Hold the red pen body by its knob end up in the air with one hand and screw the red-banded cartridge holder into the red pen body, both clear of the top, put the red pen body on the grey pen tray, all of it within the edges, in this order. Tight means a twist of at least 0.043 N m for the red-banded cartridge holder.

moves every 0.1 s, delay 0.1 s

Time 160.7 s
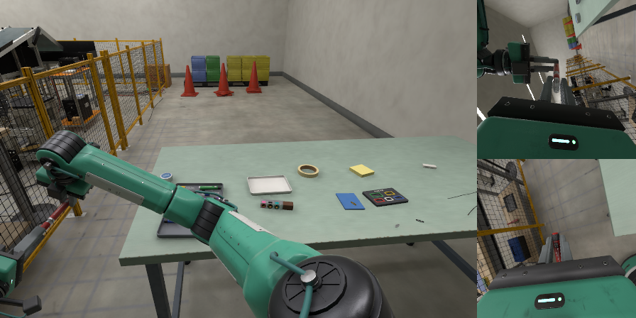C528 R384610390460586531591542499015e488605369 L384609365506492600454588510014e398619218

hold
R501498499 L501498498501500502495
L501498498501499513500
L501499498502498525500
L501499498502498536500e508507504
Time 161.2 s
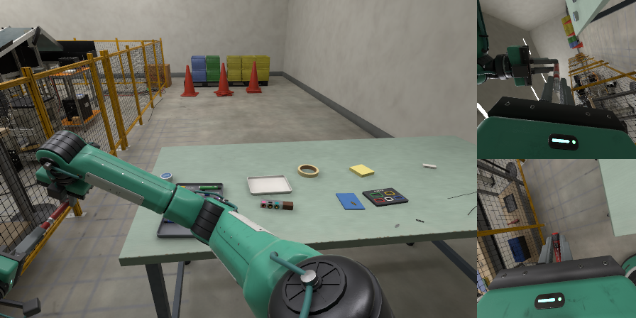C528 R384610390460586531591542499015e488605369 L384609365505492599438578510014e399620218

L501499498503497545500
L501498498503496552500
L501498498503496555500e513511506
L501498498503496557500
L501499498504496557500
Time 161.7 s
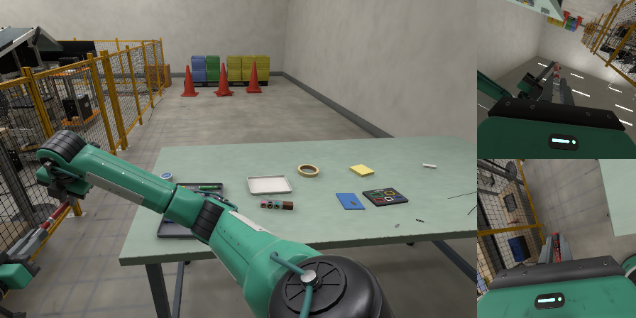C528 R384609390460587531591542499015e488605369 L384609365505492600400492505014e404625220

L501499498504496557500e514509507
L502498498503496557500
L502498498503496558500
L502498498503496557500
L502499498503496558500
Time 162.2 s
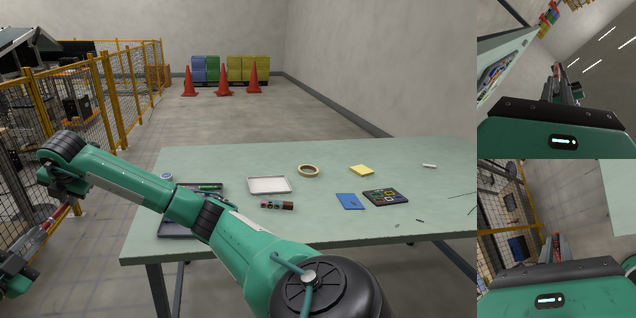C528 R385610390460586531591542500015e488605369 L384609365505492600461408494014e410630223

L502498498503497558500
L502499498503497558500e506502505
L502499498504496558500
L502499498504496557500
L502499498503496557500e502499503
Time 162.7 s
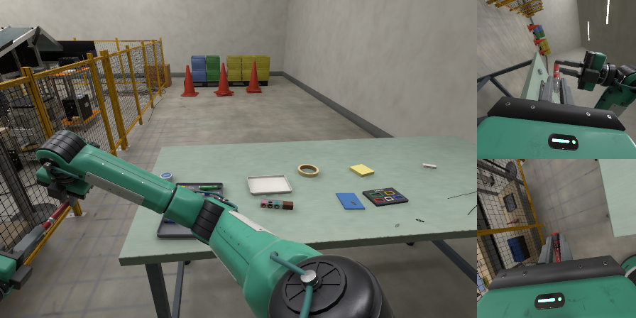C528 R385610390461586531591542500015e488605369 L384609365505491599564423490014e414632225

L502498498503496558500
L502499498503497557500
L502499498503497551500
L502499498502497545500
L502499498502498534500
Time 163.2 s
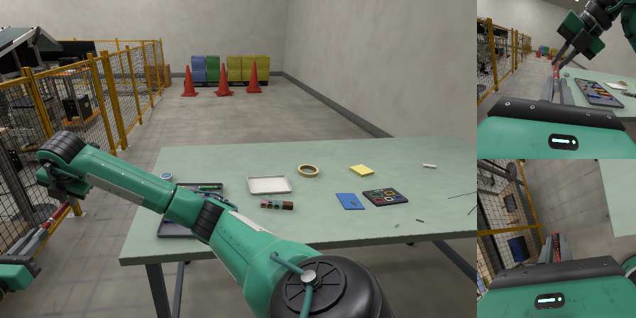C528 R384610390461586531591542500015e488605369 L384609365505492600599512496014e415632225

L501499498502499523511
L501499498501500512500
L501498498500500504500
hold
L501498498500500498507
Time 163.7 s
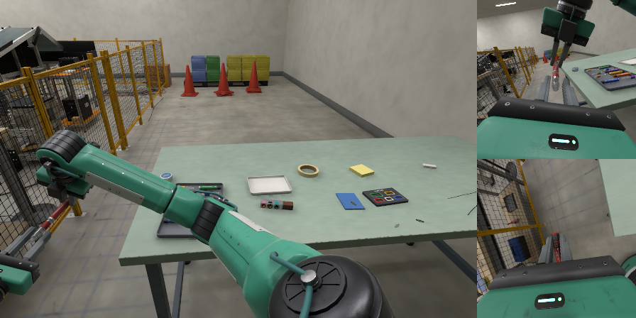C528 R384609390460586531591542499015e488605369 L384609365506492599594534497025e415632225

L501498498500501488500
L501498498499502476500e497497501
L501498499498503464500
L500498498497503455500
L501499498497504448500
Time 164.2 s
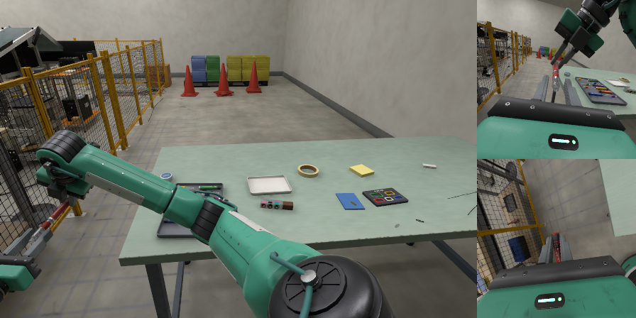C528 R384610390460586531591542499015e488605369 L384609365506492599598482493032e414632225

L501498498497504444500e497497501
L501498498497504443500
L500498498497504442500
L500499498497505442500e496497501
L500498498497505443500
